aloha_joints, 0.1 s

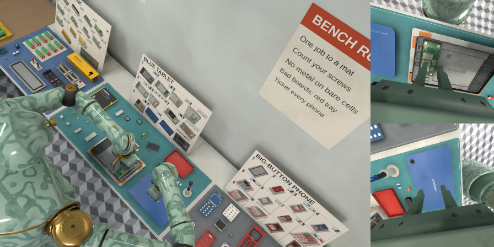R joints 92 63 -98 122 109 -96 -1, 410 -277 85, 0 0 -100, -100 1 0, 42. L joints 82 2 -96 89 104 -101 120, 407 -62 31, 0 0 -100, 1 100 0, 25. Torso joints 295. Base. Camera 57 -499 1282, 48 27 -84, 68 -72 15
[1.433, 0.038, -1.669, 1.561, 1.819, -1.754, 2.086, 0.23, 1.614, 1.097, -1.711, 2.122, 1.901, -1.668, -0.016, 0.39, 0.295, 0.000, 0.000, 0.000]

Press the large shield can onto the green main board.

[1.469, 0.084, -1.663, 1.624, 1.856, -1.771, 2.105, 0.23, 1.613, 0.950, -1.707, 2.032, 1.910, -1.671, 0.043, 0.52, 0.295, 0.000, 0.000, 0.000]
